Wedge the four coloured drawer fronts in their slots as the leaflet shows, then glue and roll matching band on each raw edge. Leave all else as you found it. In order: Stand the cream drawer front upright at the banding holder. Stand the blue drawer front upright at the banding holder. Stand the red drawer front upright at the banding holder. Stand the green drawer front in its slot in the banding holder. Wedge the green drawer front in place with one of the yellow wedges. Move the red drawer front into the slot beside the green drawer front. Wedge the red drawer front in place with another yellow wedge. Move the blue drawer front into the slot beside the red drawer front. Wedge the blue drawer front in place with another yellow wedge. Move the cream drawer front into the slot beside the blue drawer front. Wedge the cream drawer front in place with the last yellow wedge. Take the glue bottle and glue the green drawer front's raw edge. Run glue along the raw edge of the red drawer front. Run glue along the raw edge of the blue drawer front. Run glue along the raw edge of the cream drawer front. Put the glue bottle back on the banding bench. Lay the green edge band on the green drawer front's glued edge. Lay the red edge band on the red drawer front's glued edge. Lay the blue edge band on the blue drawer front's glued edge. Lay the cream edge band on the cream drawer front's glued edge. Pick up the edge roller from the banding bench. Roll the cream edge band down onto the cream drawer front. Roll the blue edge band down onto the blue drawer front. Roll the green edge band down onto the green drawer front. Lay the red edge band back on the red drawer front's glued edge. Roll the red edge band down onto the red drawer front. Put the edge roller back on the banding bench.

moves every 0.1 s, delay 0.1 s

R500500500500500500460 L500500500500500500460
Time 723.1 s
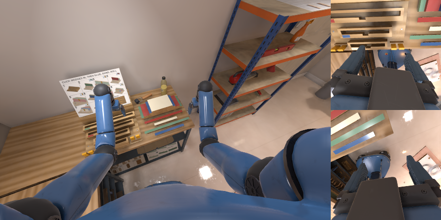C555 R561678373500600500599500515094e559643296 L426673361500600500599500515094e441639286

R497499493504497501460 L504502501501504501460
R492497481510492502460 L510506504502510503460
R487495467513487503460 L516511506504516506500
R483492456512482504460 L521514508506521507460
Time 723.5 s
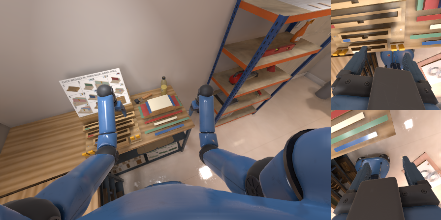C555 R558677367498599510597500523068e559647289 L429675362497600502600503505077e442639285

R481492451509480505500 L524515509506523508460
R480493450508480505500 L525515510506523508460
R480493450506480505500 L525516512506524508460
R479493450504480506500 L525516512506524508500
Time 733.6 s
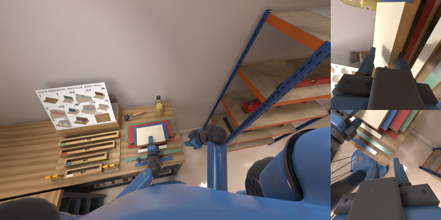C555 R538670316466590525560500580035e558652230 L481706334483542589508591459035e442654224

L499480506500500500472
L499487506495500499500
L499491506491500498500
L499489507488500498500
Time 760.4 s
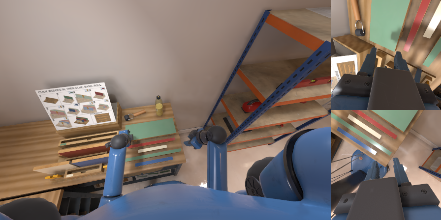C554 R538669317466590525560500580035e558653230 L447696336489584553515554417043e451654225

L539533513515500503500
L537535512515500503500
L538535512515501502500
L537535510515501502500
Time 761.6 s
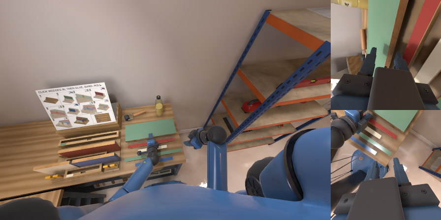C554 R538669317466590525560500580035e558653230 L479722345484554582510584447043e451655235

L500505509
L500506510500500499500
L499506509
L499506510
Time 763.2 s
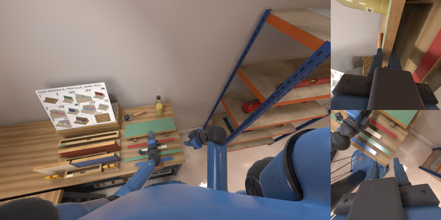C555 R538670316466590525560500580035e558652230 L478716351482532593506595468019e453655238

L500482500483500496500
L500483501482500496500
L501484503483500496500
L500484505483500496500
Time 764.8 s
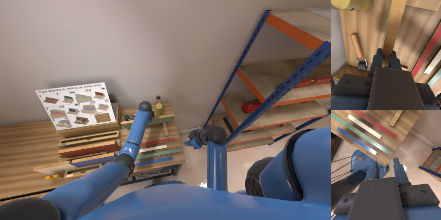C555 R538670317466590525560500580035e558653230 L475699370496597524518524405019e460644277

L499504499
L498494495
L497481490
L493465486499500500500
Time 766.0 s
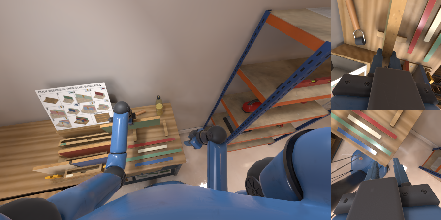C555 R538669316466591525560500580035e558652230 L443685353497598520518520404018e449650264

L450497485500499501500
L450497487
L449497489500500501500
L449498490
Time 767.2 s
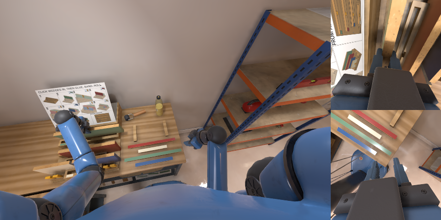C555 R538669316466590525560500580035e558652230 L378686339495598518518519403018e428646266

L471497494500500502500
L485496497
L497496499
hold
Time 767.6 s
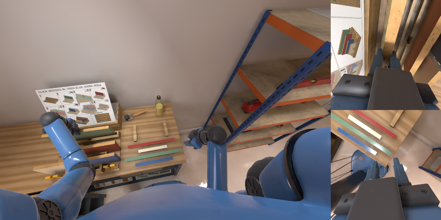C555 R538669316466591525560500580035e558652230 L364686337494598518517519403018e421643268

hold
L501497500501500500500
hold
L501500500
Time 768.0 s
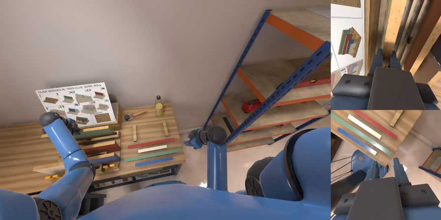C555 R538669316466590525560500580035e558652230 L364685337494598518517519403018e421643268

L502505500
L503507500501499500500
L503505500
L503501500
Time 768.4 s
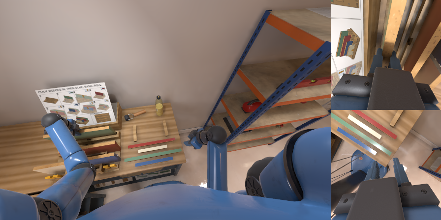C555 R538669316466591525560500580035e558652230 L365689337494598519518520404018e422644268

L506499500
L506498500
L503500499501501499500
L501502497501501497500
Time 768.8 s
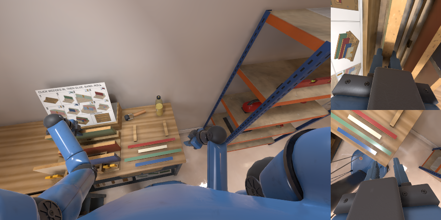C555 R538669316466591525560500580035e558652230 L366689338494598519518520404018e423644267

L501501493
L502499495498501499500
L501498501494500499500
L499500507490500498500
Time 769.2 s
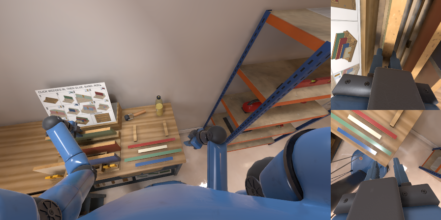C555 R538669316466591525560500580035e558652230 L366691336496598519518519403018e421643268

L498502510489500497500
L498505510490500497500
L499508508492500498500
L500510506
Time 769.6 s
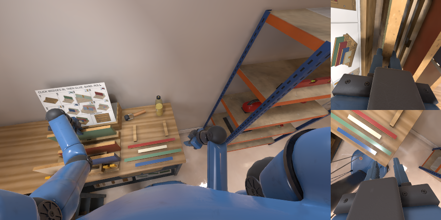C555 R538670316466591525560500580035e558652230 L365694341500600503518503402018e416636278

L501511503499500500500
L501511501
L501510500
L501507500
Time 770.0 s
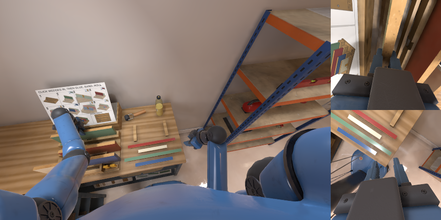C555 R538669316466590525560500580035e558652230 L365699342500600501518501402019e415634280

hold
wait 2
L500498500
hold
hold
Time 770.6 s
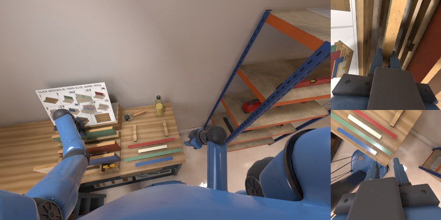C555 R538670316466590525560500580035e558652230 L364701342500600501518501402018e415634280

hold
L500497500
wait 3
L501499500500500500521
L500500500
L500501499
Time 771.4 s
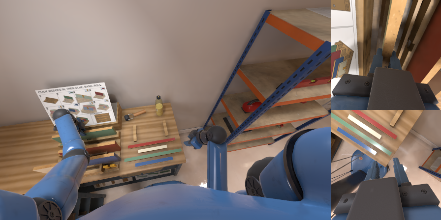C555 R538669316466590525560500580035e558653230 L364701342500600500518500402018e415634280

hold
hold
hold
L500501500
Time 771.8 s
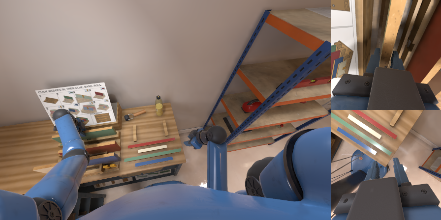C555 R538670316466590525560500580035e558653230 L364701342500600501518501402040e414634280

hold
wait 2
L500498500
L500497500
L500494500
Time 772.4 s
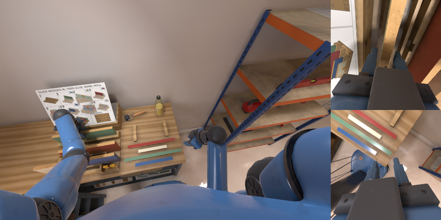C555 R538669316466590525560500580035e558653230 L364701342500600501518501402039e414634280

L500485499
L499476496500498500492
L492479482500490500500
L484486467500483500500
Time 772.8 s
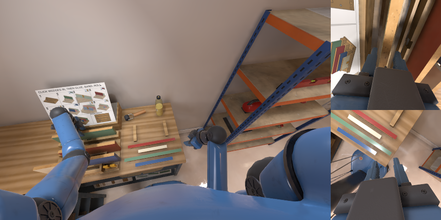C555 R538669316466590525560500580035e558653230 L364695342500600501520501402039e415635279

L480494459500479499500
L478499457500477499500
L477501456499476500500
L478501456499476500500
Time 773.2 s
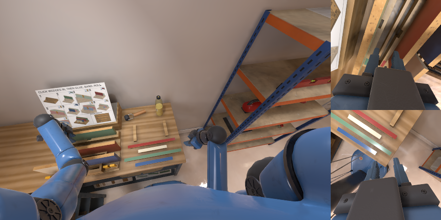C554 R538669317466590525560500580035e558653230 L356691325500600502548501412031e414639270

L479500456499477500500
L479500456499477500500
L478500456500476500500
L478500456500476500500
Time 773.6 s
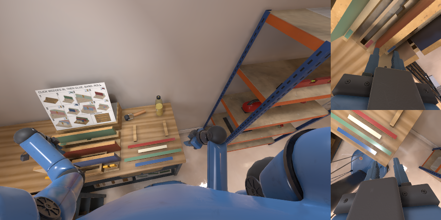C555 R538669316466590525560500580035e558653230 L346691305500600501576500436031e412642261

L478500455499477500500
L478501456499477500500
L478505458500475500500
L479510461500474500500
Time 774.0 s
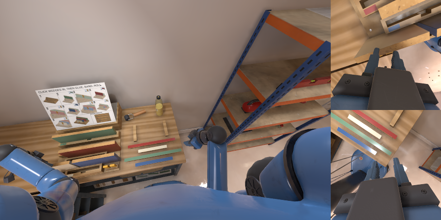C554 R538669317466590525560500580035e558653230 L336692286500600501595500468031e409642254

L484523470499474500500
L490535482499475500500
L495534493500481501500
L498526500500488501500
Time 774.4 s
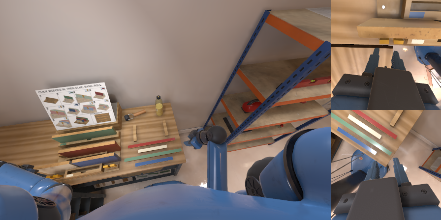C554 R538669317466590525560500580035e558653231 L329702273501600500600499507031e405641249

L500514502500494500500
hold
hold
hold
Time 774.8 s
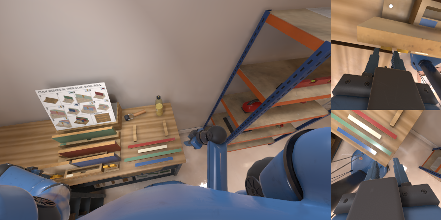C555 R538669316466590525560500580035e558653230 L328709272500600501598500519031e404641249

L500505500499501501500
L499511501
L500513501
L500512500500500500468
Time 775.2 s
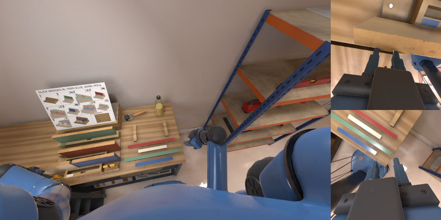C554 R538669317466590525560500580035e558653230 L328712273500600500598500518031e404641250

L500509500
L500504500
L500501500
hold
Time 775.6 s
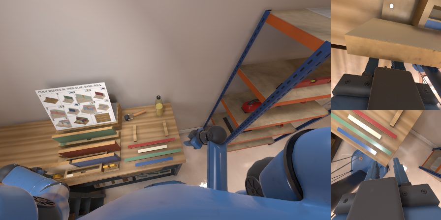C555 R538669316466590525560500580035e558653230 L328715273500600500598500518031e403640250

hold
hold
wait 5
L500487500
L501473499501500500500
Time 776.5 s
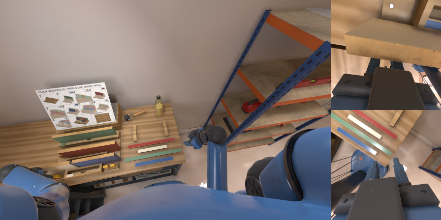C555 R538669317466590525560500580035e558653230 L328715273500600500598501518026e403640250

L504462498505500501500
L507454496510500501500
L509450495512500502500
L510451497512500502500
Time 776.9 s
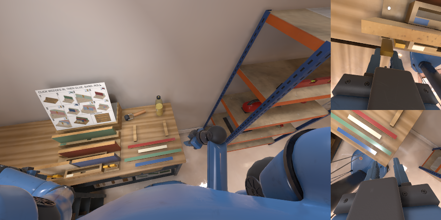C555 R538669316466591525560500580035e558652230 L330700272498600508598501518026e408643246

L513455506512500501500
L516462517510500501500
L519477531
L521491542
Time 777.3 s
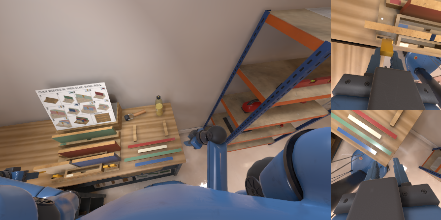C554 R538669317466590525560500580035e558653231 L335680274495597524598501519026e413646244

L521497546
L521499546
L521500545500500499500
L521500544
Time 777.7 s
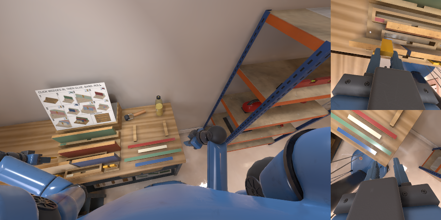C555 R538669316466590525560500580035e558652230 L345678293495597525598501518026e417647249

L520500545499500500500
L520500545
L521501545499500500500
L521505543498500500500
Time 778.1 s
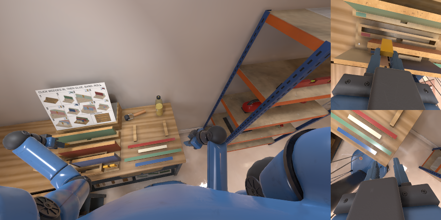C554 R538669317466590525560500580035e558653230 L354678314495597523598500519026e419646257

L519517536495500501500
L516530528492500503500
L513539519491499504500
L510543512490499504500
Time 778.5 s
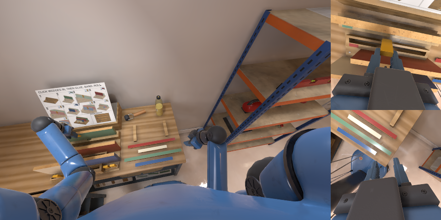C555 R538669316466590525560500580035e558653230 L362686330493599515598504519026e421644266

L507536507491500504500
L505525505494500503500
L503512502497500501500
L501503500
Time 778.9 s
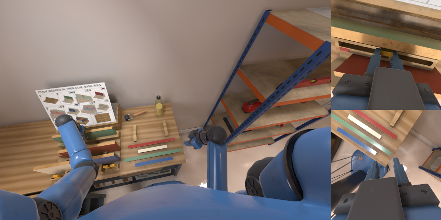C555 R538669316466590525560500580035e558652230 L366702334488599501598512518026e423643271

hold
hold
L500504502
L500507503
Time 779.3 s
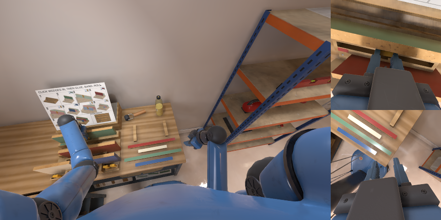C554 R538669317466590525560500580035e558653230 L366703335488599501598512518026e423643271

L501506503500500501500
L502505502
L504503500
L504501500500500499500
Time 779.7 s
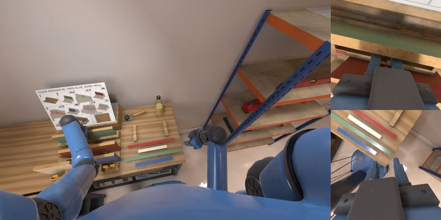C555 R538669316466590525560500580035e558652230 L367705335487599501598513518026e423642272

L502503501500500495500
L499506501499500491500
L497510500498500490500
L496513501498500491500
